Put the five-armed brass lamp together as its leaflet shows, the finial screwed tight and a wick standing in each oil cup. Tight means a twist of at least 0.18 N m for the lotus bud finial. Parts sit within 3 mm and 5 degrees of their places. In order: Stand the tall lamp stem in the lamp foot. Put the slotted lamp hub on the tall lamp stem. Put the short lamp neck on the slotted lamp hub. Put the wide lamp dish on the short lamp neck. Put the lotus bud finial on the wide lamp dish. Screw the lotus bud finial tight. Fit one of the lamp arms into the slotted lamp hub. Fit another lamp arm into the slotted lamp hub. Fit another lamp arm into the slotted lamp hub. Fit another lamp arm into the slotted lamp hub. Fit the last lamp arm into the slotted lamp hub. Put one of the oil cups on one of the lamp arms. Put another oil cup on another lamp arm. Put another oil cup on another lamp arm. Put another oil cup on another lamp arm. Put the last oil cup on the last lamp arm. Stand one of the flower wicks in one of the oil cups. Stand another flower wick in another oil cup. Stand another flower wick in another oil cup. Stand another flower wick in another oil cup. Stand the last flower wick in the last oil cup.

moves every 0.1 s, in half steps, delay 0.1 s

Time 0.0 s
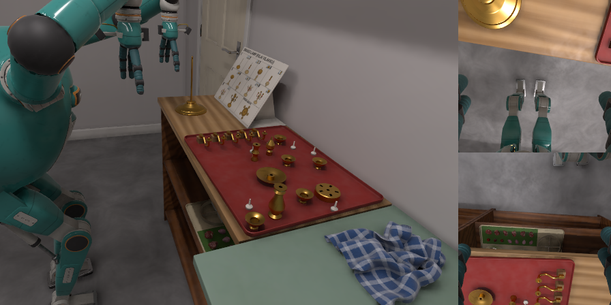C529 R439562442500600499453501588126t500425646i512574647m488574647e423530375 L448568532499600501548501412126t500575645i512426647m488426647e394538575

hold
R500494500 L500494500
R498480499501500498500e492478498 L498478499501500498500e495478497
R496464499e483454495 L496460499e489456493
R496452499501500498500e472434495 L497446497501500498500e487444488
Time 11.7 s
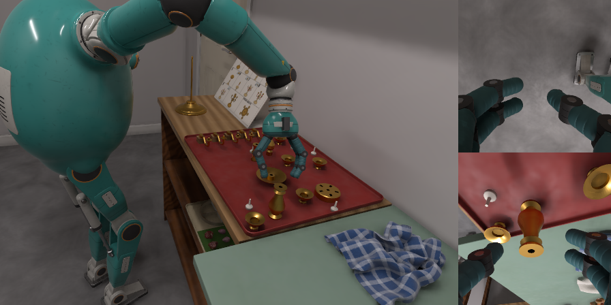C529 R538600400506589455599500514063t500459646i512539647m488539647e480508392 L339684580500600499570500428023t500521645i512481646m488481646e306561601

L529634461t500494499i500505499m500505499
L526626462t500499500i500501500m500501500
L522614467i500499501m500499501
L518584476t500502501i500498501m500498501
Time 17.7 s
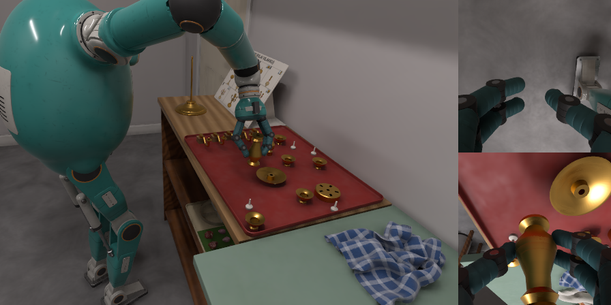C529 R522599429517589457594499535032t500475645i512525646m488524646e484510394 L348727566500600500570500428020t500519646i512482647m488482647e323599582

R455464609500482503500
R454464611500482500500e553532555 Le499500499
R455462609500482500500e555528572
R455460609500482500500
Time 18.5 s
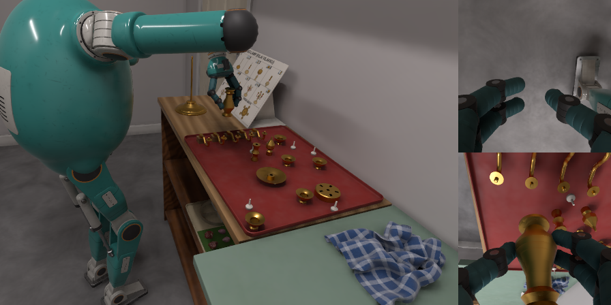C529 R503583478529589464580499560032t500475645i512525646m488524646e505523424 L348727566500600500570500428020t500519646i512482647m488482647e323599581

R454460611500482500500e503438622
R452462609500482500500e487430623
R454458611501480499500e473426617
R455462609501480501500e465438611
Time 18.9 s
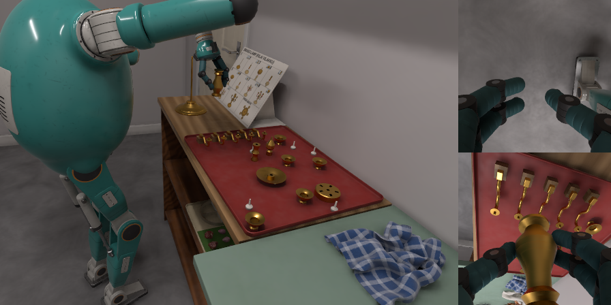C529 R493574502534588467571498571032t500475645i512525646m488524646e506510452 L348727567500600500570500428020t500519646i512482647m488482647e324599582

R455460609501482501500e457446602
R454460608501482499500e454464597
R454460608501480499500e451476594
R455464609501480501500e440468588
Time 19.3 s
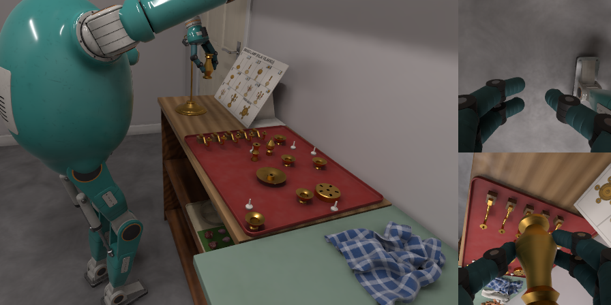C529 R483566527539588473560498580032t500476645i512525646m488524646e497499476 L348727567500600500570500428020t500519646i512482647m488482647e324599582

R455462609503482500500e436472584 L500500500
R455458609503482497500e436486578
R455462607500480500500e435500576
R458462604503480500500e431502569
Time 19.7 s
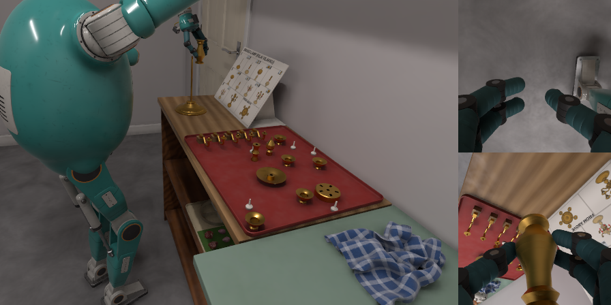C529 R473558551542588479548498588032t500476645i512525646m488524646e483494495 L348727566500600500570500428020t500519646i512482647m488482647e324599582

R460466597503482500500t500518494i500484495e429504562
R470474573501488499500
R482482548501492499500
R492490524
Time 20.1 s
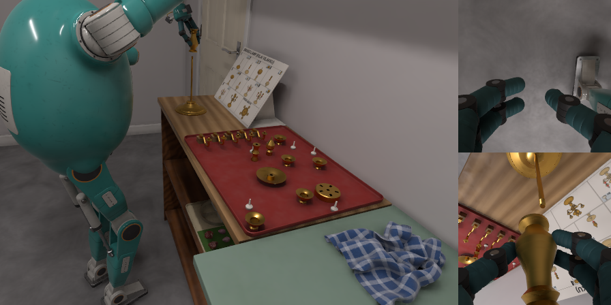C529 R465551570544588483538498592032t500476645i512525646m488524646e468495509 L348727566500600500570500428020t500519646i512482647m488482647e325599582

hold
hold
hold
R500510500503498500500
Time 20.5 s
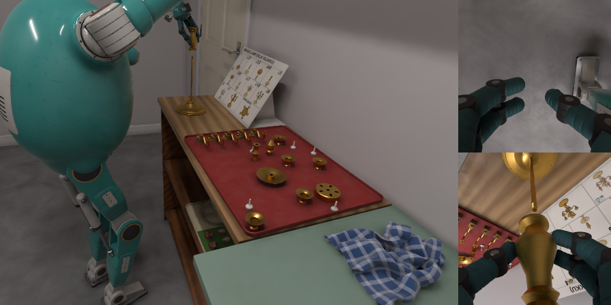C529 R465551572545588485537497593032t500476645i512525646m488524646e465496511 L348727567500600500570500428020t500519646i512482647m488482647e325599582

R500522503
R500526503503500500500
R499524501
R500518500
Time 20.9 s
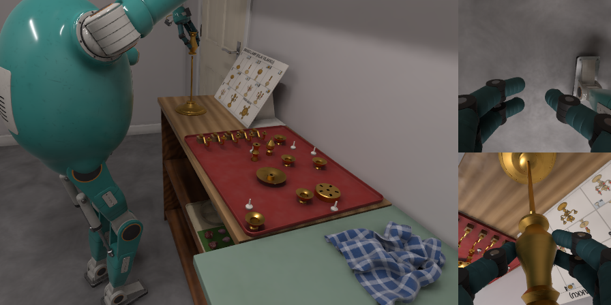C529 R465555573545588487536496593032t500476645i512525646m488524646e467498511 L348727567500600500570500428020t500519646i512482647m488482647e325599582

R500514500
R500508500
hold
hold
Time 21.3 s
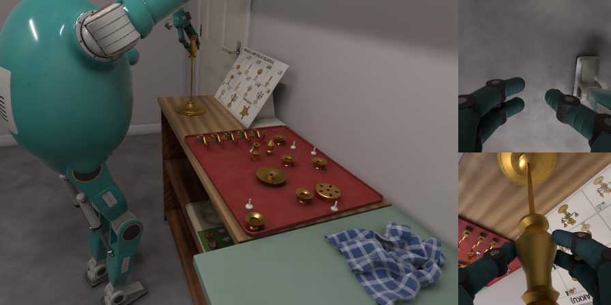C529 R465558573545588487536495593032t500476645i512525646m488524646e468499511 L348727567500600500570500428020t500519646i512482647m488482647e325599582

R499516499
R499536501
R499552501
R500558500500502500500e505524509
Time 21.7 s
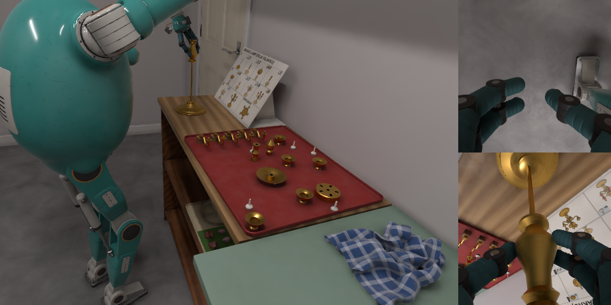C529 R465564573545588487536496593032t500476645i512525646m488523646e468501512 L348727567500600500570500428020t500519646i512482647m488482647e325599582

R500564500e504526510
R500564500e504530510
R500562500e503532509
R500562500e503532509
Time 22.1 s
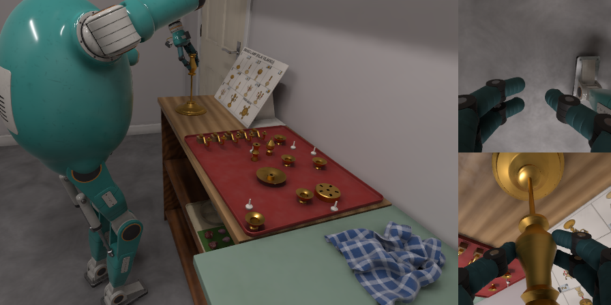C529 R465578573545588486537496593032t500475645i512524646m488523646e469508514 L348727567500600500570500428020t500519646i512482647m488482647e324599582

R500562500e501534510
R499564499e501536510
R499560501e498536510
R500564500e497538508
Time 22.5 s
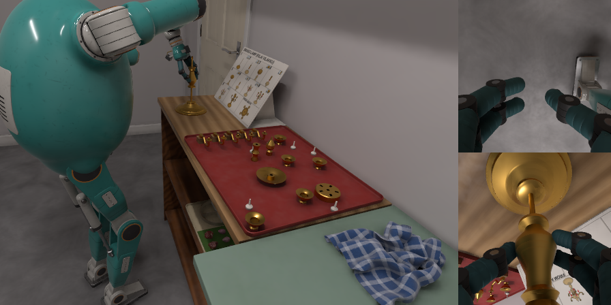C529 R464593573545588486537496593032t500475645i512525646m488523646e469515516 L348727567500600500570500428020t500519646i512482647m488482647e324599582

R500558500e497536508
R499552501e496532507
R499540499
R500520500
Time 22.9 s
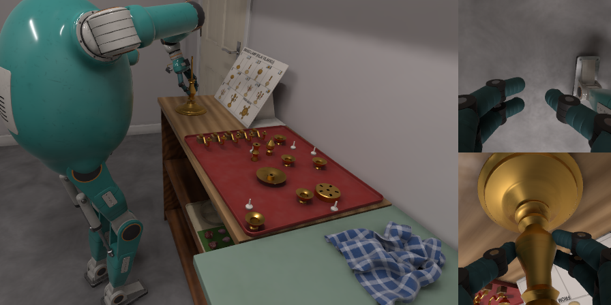C529 R464606573545588486537496593032t500475645i512525646m488523646e469524518 L348727566500600500570500428020t500519646i512482647m488482647e325599582

R500508500
hold
R499502499500502500500
hold
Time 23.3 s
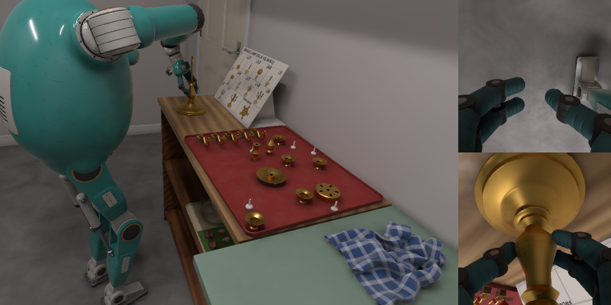C529 R464607573545588487537495593031t500475645i512524646m488523646e469526519 L348727567500600500570500428020t500519646i512482647m488482647e325599582

hold
R500498500 L501500501
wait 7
Rt500517495m500487496
R500500500t500508498i500492498m500494498
Rt500499500i500501500m500501500
Rt500499500i500502500m500502500
Rt500498500i500503500m500503500
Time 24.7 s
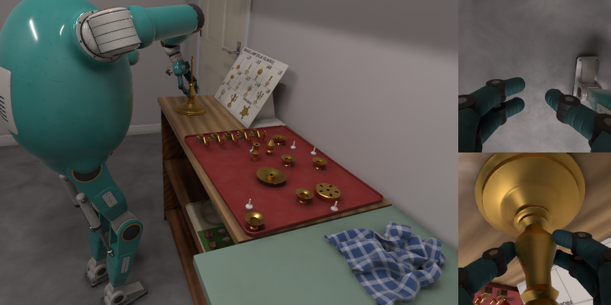C529 R464607573545588486538495593035t500473645i512526647m488525646e468526519 L348727567500600500570500428020t500519646i512482647m488482647e325599582

Rt500497500i500503500m500504500
Rt500491500i500508500m500510500
Rt500488500i500511500m500513500
Rm500510500
hold
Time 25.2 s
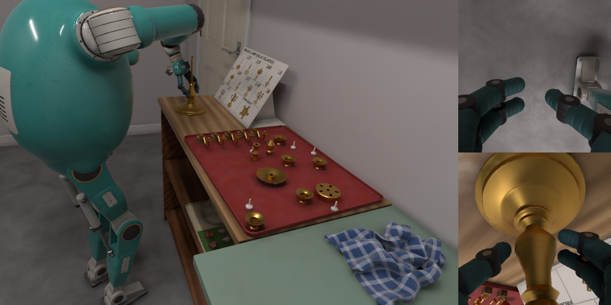C529 R464607573545588486538495593051t500466645i512533647m488533647e468526519 L348727567500600500570500428020t500519646i512482647m488482647e325599582

hold
Rt500499500
hold
R491492503
R474478508
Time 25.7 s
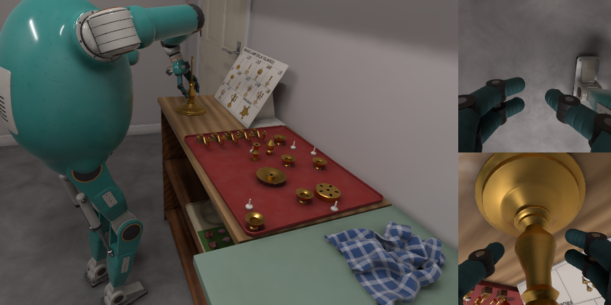C529 R464607573545588486538495593061t500460645i512538647m488539647e468526519 L348727567500600500570500428020t500519646i512482647m488482647e325599582

R454458513
R440440519
R446434513
R467436501t500499500i500501500
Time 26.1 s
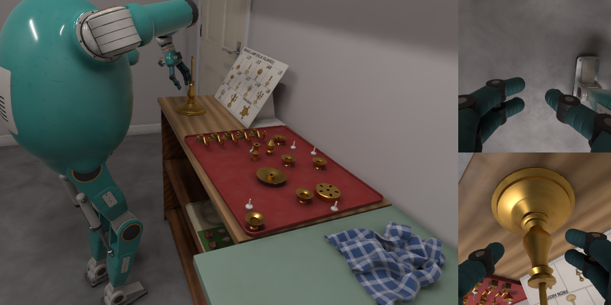C529 R454597576545588487538495593061t500460645i512538647m488539647e463522521 L348727567500600500570500428020t500519646i512482647m488482647e325599582

R482454473500498503500m500501500e512458486
R487478440
R489494411t500498500i500502500m500502500
R490498391500502503500t500499500i500501500m500501500
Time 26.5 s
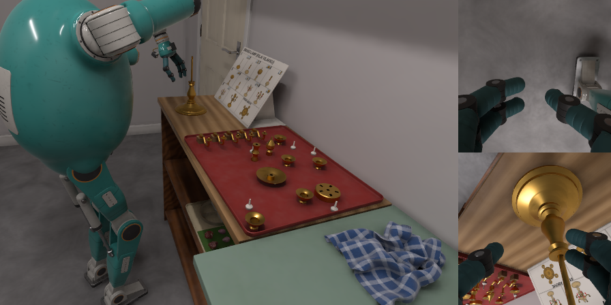C529 R450589567544589487537495593063t500460645i512539647m488539647e465513518 L348727567500600500570500428020t500519646i512482647m488482647e325599582

R502502384498502504500t500498500i500502500m500502500
R525506385498500504500t500499500i500501500m500501500e568478438
R550510394t500498500i500502500m500502500e571482427
R571510404500502503500t500499500i500501500m500501500e574490415
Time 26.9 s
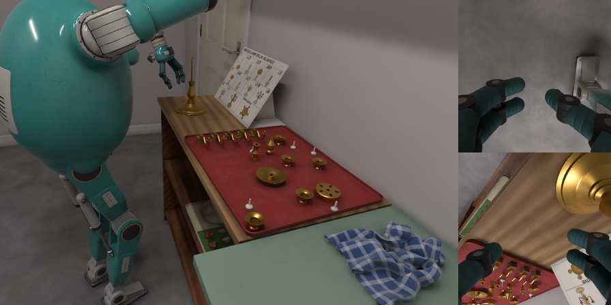C529 R453589542542590488537495593066t500458645i512541647m488541647e479508507 L348727567500600500570500428020t500519646i512482647m488482647e325599582

R583512410498502504500t500498500i500502500m500502500e574494404
R587516414498500504500t500499500i500501500m500501500e569498398
R588512416500500503500t500498500i500503500m500502500e559500391
R585512416t500499500i500501500m500501500e551502382
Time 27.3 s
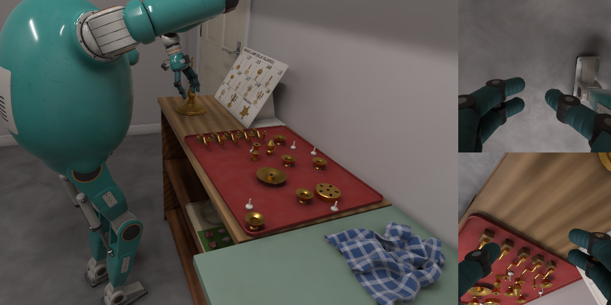C529 R471592522539591488537496593069t500456645i512542647m488542646e495506486 L348727567500600500570500428020t500519646i512482647m488482647e325599582

R585512416499500501500t500498500i500502500m500503500e539502376
R587512414500500503500t500499500i500501500m500501500e527502369
R587512414500500503500t500498500i500502500m500502500
R587510417t500499500i500501500m500501500
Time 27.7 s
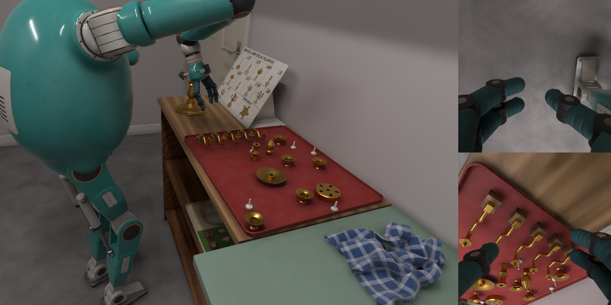C529 R490595503537592488537497593072t500455645i512544647m488544647e504507458 L348727567500600500570500428020t500519646i512482647m488482647e325599582

R587512417499500501500t500498500i500502500m500502500
R587512414500500503500t500499500i500501500m500501500
R587512414t500498500i500503500m500502500
R587510414t500499500i500501500m500501500e465504400
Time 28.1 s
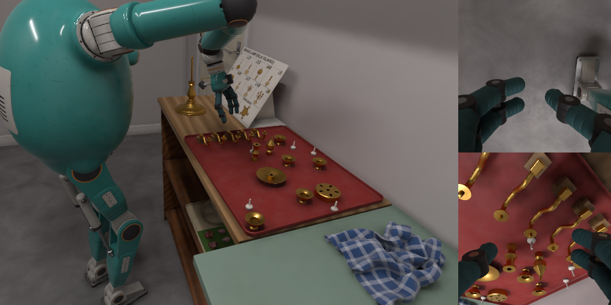C529 R509597484534593488537498593075t500453645i512545647m488545647e503509429 L348727567500600500570500428020t500519646i512482647m488482647e325599582

R585510416501500501500t500498500i500503500m500503500e461502413
R587510417500500503500t500499500i500501500m500501500
R587512414t500498500i500502500m500502500
R585514416500498503500t500499500i500501500m500501500
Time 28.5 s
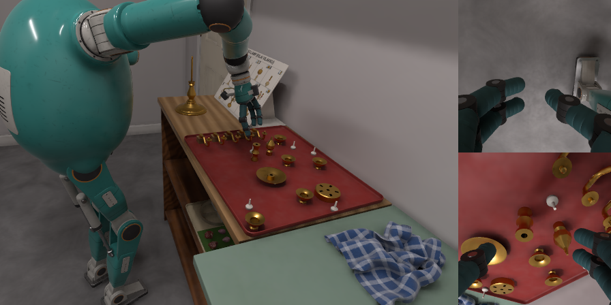C529 R528600466532594488537499593079t500452645i512547647m488547647e495511409 L348727567500600500570500428020t500519646i512482647m488482647e325599582

R585510416t500498500i500502500m500502500
R587510414t500499500i500501500m500501500
R585510416500500500500t500498500i500502500m500503500
R585510416500500503500t500499500i500501500m500501500
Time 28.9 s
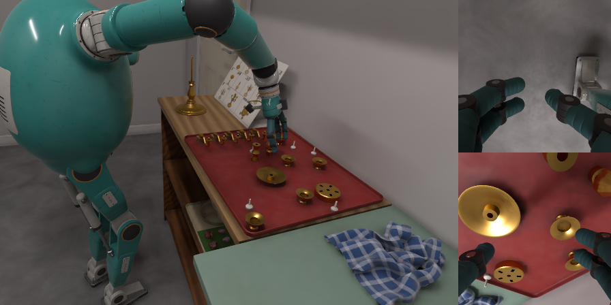C529 R547603447530595489537499593081t500450645i512548647m488548647e490512400 L348727567500600500570500428020t500519646i512482647m488482647e325599582

R587510414500500503500t500498500i500503500m500502500
R587512417t500499500i500501500m500501500
R579514424500498500500t500498500i500502500m500502500
R569518431499500501500e528512532
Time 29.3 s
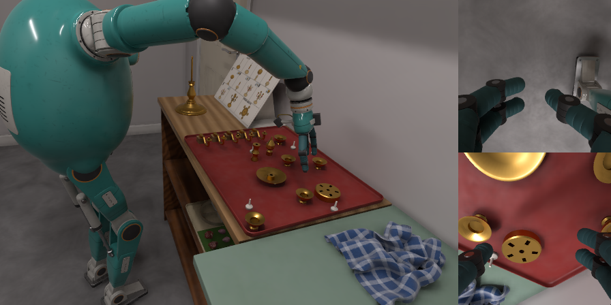C529 R566606428528595489537500593085t500449646i512550647m488550647e491514401 L348727567500600500570500428020t500519646i512482647m488482647e325599582

R551526452499500501500e526512536
R527534477
R507530490
R501514499
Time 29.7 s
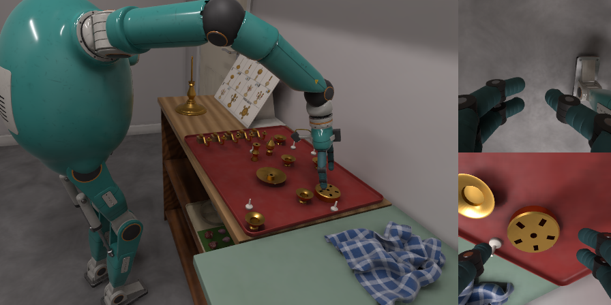C529 R575612419527596489536501593087t500447646i512551647m488551647e497517408 L348727567500600500570500428020t500519646i512482647m488482647e325599582

hold
hold
R504510499
R510522496501500499500
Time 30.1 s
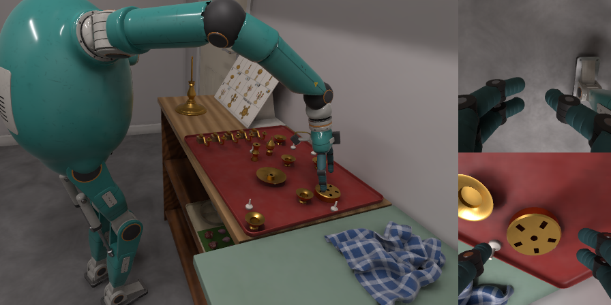C529 R575613419527596489537501593087t500447646i512551647m488551647e497518409 L348727567500600500570500428020t500519646i512482647m488482647e325599582

R513532496
R511534495
R510532496
R509524497
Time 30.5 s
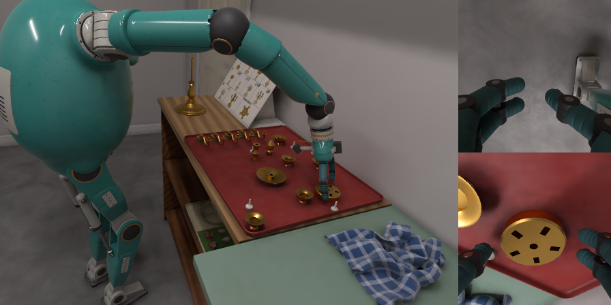C529 R577620418527596489537500593087t500447646i512551647m488551647e500522412 L348727567500600500570500428020t500519646i512482647m488482647e325599582

R504512499
R500504500
hold
Rt500506500i500496500m500496500
Rt500513500i500488500m500488500
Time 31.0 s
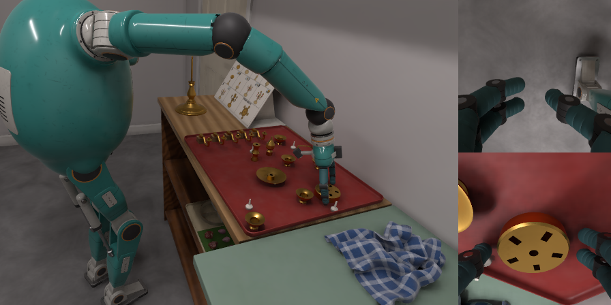C529 R578623418527596489537500593087t500448646i512551647m488551647e501525414 L348727567500600500570500428020t500519646i512482647m488482647e325599582

Ri500488500m500488500
Ri500488500m500488500
Rt500495500i500501500m500501500
Rt500503500i500497500m500496500
Rt500513499i500492499m500491499
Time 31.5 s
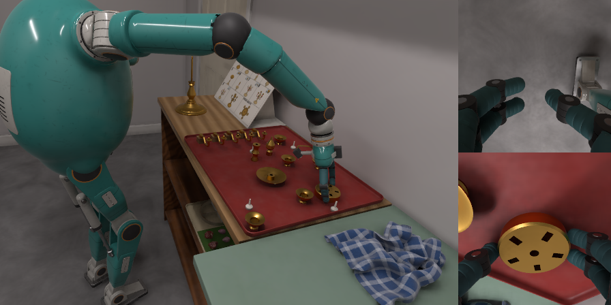C529 R578623418527596489536500593070t500455646i512541647m488541647e501525414 L348727567500600500570500428020t500519646i512482647m488482647e325599582

Rt500517498i500487498m500486498
R500498500
R500486500t500521496i500482497m500481497
R500472500
R500464500
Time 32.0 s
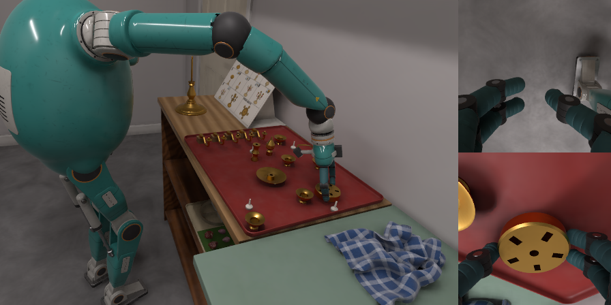C529 R578621418527596489536500593065t500458646i512539646m488539647e501524413 L348727567500600500570500428020t500519646i512482647m488482647e325599582

R500464500
R500478500
R500492500
hold
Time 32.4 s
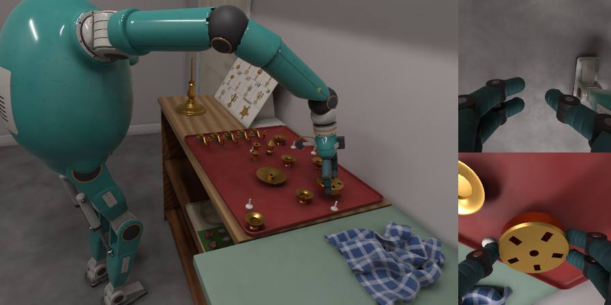C529 R578616418527596489536500593065t500458646i512539646m488539647e499521411 L348727567500600500570500428020t500519646i512482647m488482647e325599582

hold
R488488517
R475478535500502500500
R459466559501504501500
R445458575501504501500
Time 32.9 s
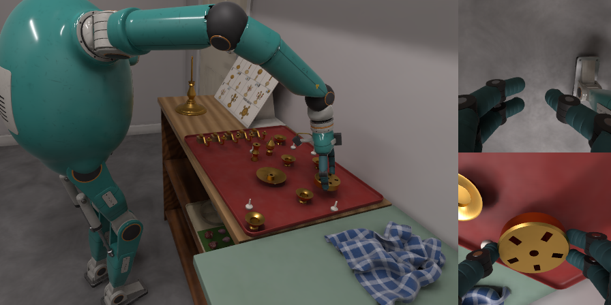C529 R576613422527596489537500593065t500457646i512538646m488539647e498519410 L348727567500600500570500428020t500519646i512482647m488482647e325599582

R437452588500504500500e485468484
R436450589500506500500
R437448591501506501500
R436450589500506503500
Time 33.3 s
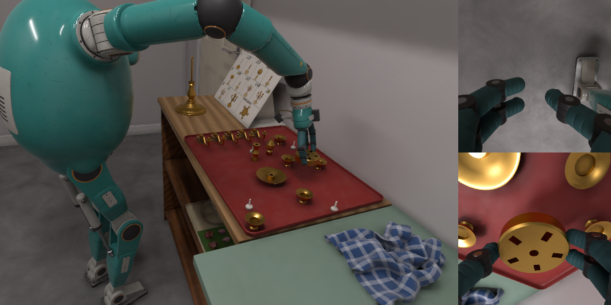C529 R563603440528595489541499591064t500457646i512538646m488539647e494513406 L348727567500600500570500428020t500519646i512482647m488482647e325599582

R436450589500506503500
R436450592501506501500
R436450592500506500500
R436450592499504501500e516476540
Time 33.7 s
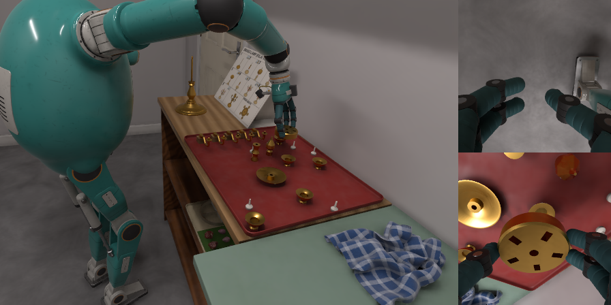C529 R549593459527596488545499589064t500457646i512538646m488539647e494510408 L348727567500600500570500428020t500519646i512482647m488482647e325599582

R434450591500504503500e516472548
R434450591501506501500e516474554
R436452589501506501500e516474563
R434456591500506503500e515472571
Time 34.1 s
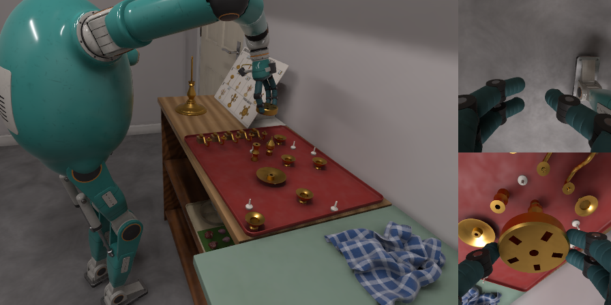C529 R535582479526596486548499587064t500457646i512538646m488539647e498505418 L348727567500600500570500428020t500519646i512482647m488482647e325599582

R434462593499506501500e514472581
R433466595500506500500e510474585
R431466596e502472589
R430472595501504501500e498476596
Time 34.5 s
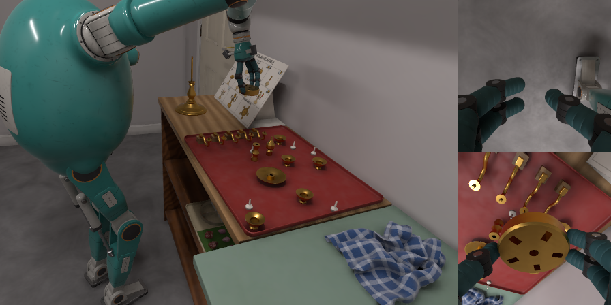C529 R520573500526595485553499585064t500457646i512538646m488539647e501499436 L348727567500600500570500428020t500519646i512482647m488482647e325599582

R431476596500506503500e494480600
R431474596500506500500e487482602
R431478596500506500500e478484601
R431476596501506501500e471486600
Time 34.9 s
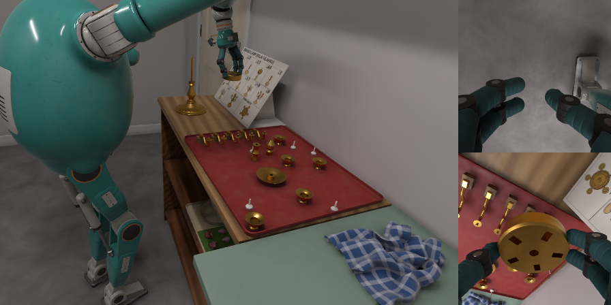C529 R505568521525595484556500583064t500457646i512538646m488539647e499494458 L348727567500600500570500428020t500519646i512482647m488482647e325599582

R431476596501506501500e464490598
R432480593500504500500e458498598
R431476596501504499500e450498595
R432480593500506500500e444502592 L499500499
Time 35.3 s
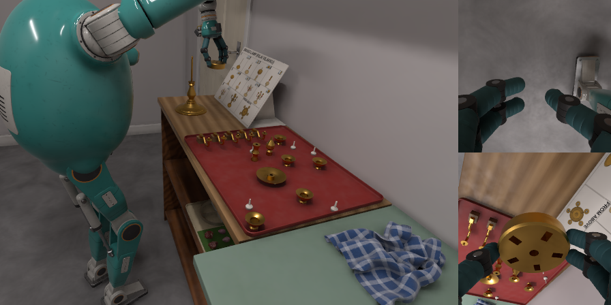C529 R490563542524595483560499580064t500457646i512538646m488539647e491492480 L348727567500600500570500428020t500519646i512482647m488482647e325599582

R434480591500506500500e442508589
R440476585503504500500e437508579
R453484564e449510560
R469488540500502500500e462508539
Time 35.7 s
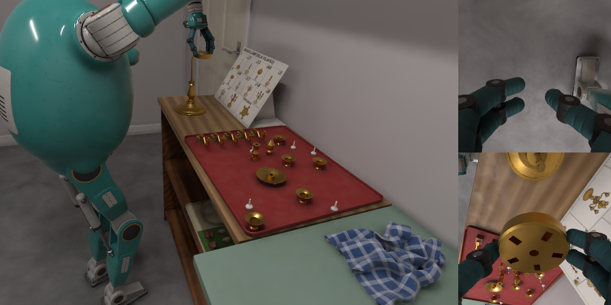C529 R475559562523596482563499578064t500457646i512538646m488539647e478494500 L348727567500600500570500428020t500519646i512482647m488482647e325599582

R485496519e481506521
Re493500504
hold
hold
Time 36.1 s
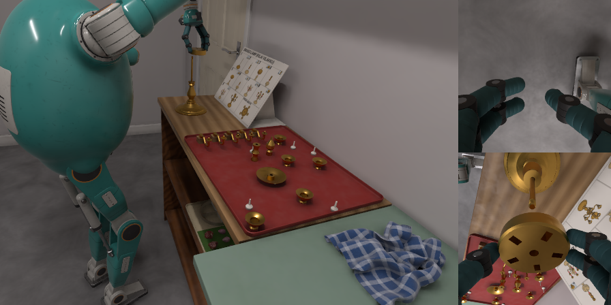C529 R471558568523595481564499577064t500457646i512538646m488539647e473495506 L348727567500600500570500428020t500519646i512482647m488482647e325599582

hold
hold
R487500512
R473508523
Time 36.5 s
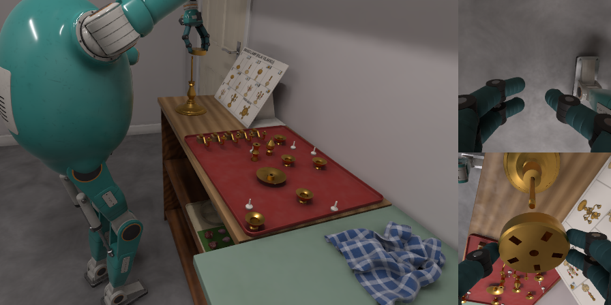C529 R471558568523596482564499577064t500457646i512538646m488539647e473495505 L348727567500600500570500428020t500519646i512482647m488482647e325599582

R470514526501500499500
R475514524
R487514512
R497514503
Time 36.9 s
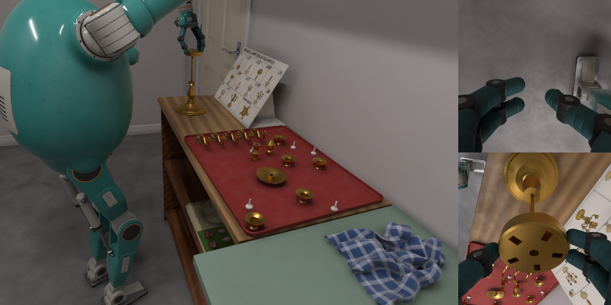C529 R465561573524595482564498577064t500457646i512538646m488539647e468498510 L348727567500600500570500428020t500519646i512482647m488482647e325599582

R499510499
hold
hold
hold
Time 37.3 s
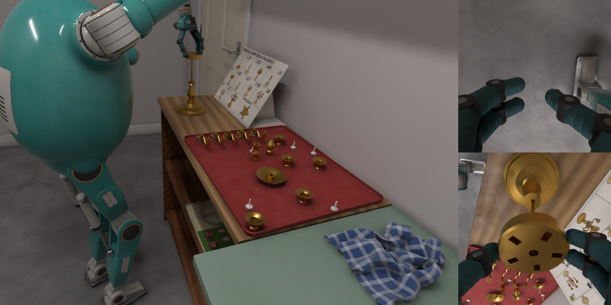C529 R465563573524596482564498577064t500457646i512538646m488539647e468499511 L348727567500600500570500428020t500519646i512482647m488482647e325599582

R500514500
R500534500
R500550500e506518506
R500554500e504520507
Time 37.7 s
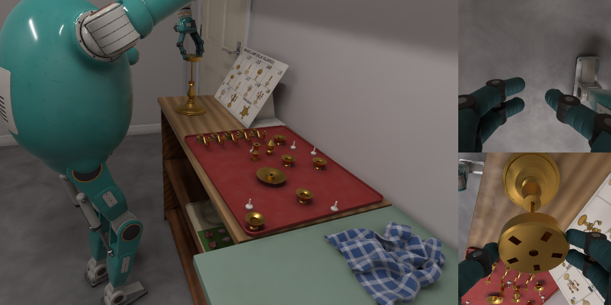C529 R465567574524596483564498577064t500457646i512538646m488539647e469501511 L348727567500600500570500428020t500519646i512482647m488482647e325599582

R500558500e505526509
R500558500e505528509
R500558500499500501500e505530509
R500550500e504526507
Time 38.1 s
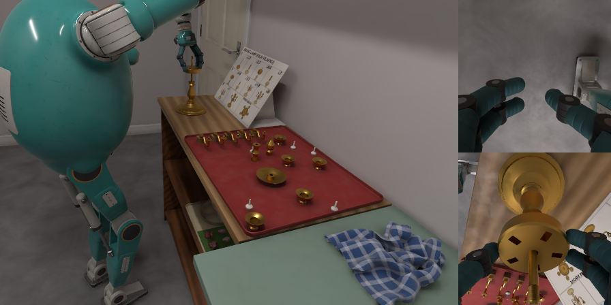C529 R465580573524596482564498577064t500457646i512538646m488539647e470507513 L348727567500600500570500428020t500519646i512482647m488482647e325599582

R500536500e501518504
R500520500
hold
R500502500
